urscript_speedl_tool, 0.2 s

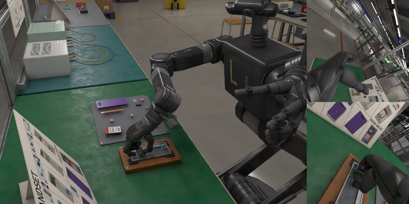R -51 645 790, -1 100 0, -95 0 -30, 9, tips 17 30 106, 18 64 108, 7 44 74, -10 40 66, -22 39 60. L 200 284 489, -96 15 -24, -26 -11 96, 96, tips 15 12 123, 21 -106 124, 4 -106 125, -13 -107 122, -28 -104 102. Base. Camera 665, 0 48 88, 100 0 0

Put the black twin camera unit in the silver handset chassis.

speedl(in_tool([0.016, 0.000, 0.002, 0.00, 0.00, 0.00]), a=5) # right
rq_move(229) # right
set_thumb([0.000, 0.000, 0.000]) # right
set_index([0.000, 0.000, 0.000]) # right
set_middle([0.000, 0.000, 0.000]) # right
set_ring([0.000, 0.000, 0.000]) # right
set_little([0.000, 0.000, 0.000]) # right
speedl(in_tool([0.000, 0.000, 0.000, 0.00, 0.00, 0.00]), a=5) # left
rq_move(0) # left
set_thumb([0.000, 0.000, 0.000]) # left
set_index([0.000, 0.000, 0.000]) # left
set_middle([0.000, 0.000, 0.000]) # left
set_ring([0.000, 0.000, 0.000]) # left
set_little([0.000, 0.000, 0.000]) # left
set_base([0.000, 0.000, 0.00])
